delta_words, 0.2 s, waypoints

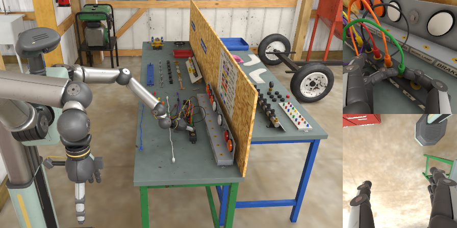R -233 622 631, 0 100 0, -6 0 100, 126, tips 0 -75 145, 23 74 147, 0 74 147, -23 74 147. L 130 1013 1632, 70 45 55, 62 0 -79, 8, tips 0 15 129, 23 -78 145, 0 -11 132, -23 -78 145. Base. Camera 1057, 0 49 87, 100 0 0

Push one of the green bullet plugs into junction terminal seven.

R right 0 tipaway 0 L right 1 up 1 tipaway 0 open 2t500500500i500500500m500499500r500500500 B500500500
